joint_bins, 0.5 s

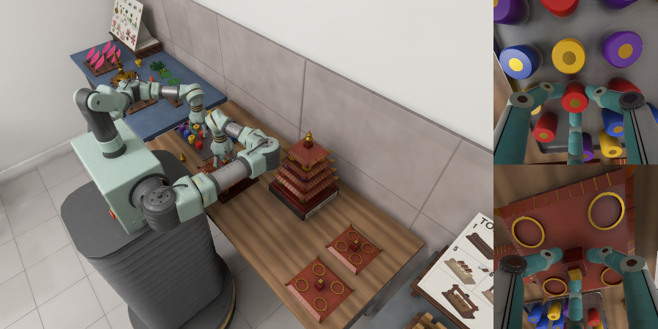R joints 87 7 -97 103 -128 102 110, 411 48 101, 1 -1 -100, -70 71 -2, 36, tips 0 -28 146, 22 12 146, -23 12 146. L joints 69 57 -81 97 -133 99 32, 483 357 37, 0 1 -100, 93 38 0, 32, tips 0 23 147, 21 -12 147, -21 -12 147. Torso joints 353. Base. Camera -65 -787 1118, 39 56 -73, 78 -63 -6

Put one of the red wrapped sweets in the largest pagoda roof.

146 169 137 169 141 138 121 83 128 129 128 129 129 128 128 128 128 128 128 128 128 128 128 128 27 128 116 123 114 136 120 142 136 120 128 128 128 128
